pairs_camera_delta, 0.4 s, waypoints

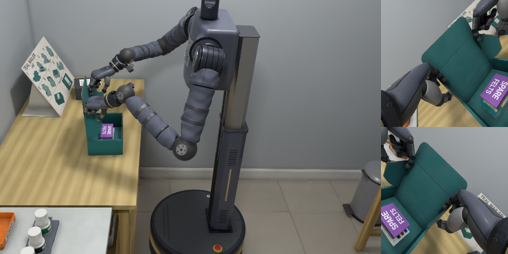R -434 -157 1816, -32 87 37, -81 -5 -59, 18, tips 16 24 124, 15 70 126, 6 43 74, -10 40 66, -21 39 59. L -408 -42 1642, -36 72 59, 88 47 -3, 18, tips 16 -25 124, 15 -71 125, 6 -44 74, -10 -40 66, -21 -39 60. Base. Camera 1880, 7 -84 -54

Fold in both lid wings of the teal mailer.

R: position x=+0 y=+2 z=-1 rotation rx=-0.8 ry=+5.2 rz=+2.6 grip=-2 thumb thumb_x=+1 thumb_y=+2 thumb_z=+0 index index_x=+0 index_y=+0 index_z=+0 middle middle_x=+0 middle_y=+0 middle_z=+1 ring ring_x=+0 ring_y=+0 ring_z=+0 little little_x=+0 little_y=+0 little_z=+0 | L: position x=-1 y=-3 z=+5 rotation rx=+1.4 ry=-6.9 rz=-5.1 grip=-2 thumb thumb_x=+1 thumb_y=-2 thumb_z=+0 index index_x=+0 index_y=+0 index_z=+0 middle middle_x=+0 middle_y=+0 middle_z=+0 ring ring_x=+0 ring_y=+0 ring_z=+0 little little_x=+0 little_y=+0 little_z=+0 | base forward=+0 left=+0 turn_left=+0.0
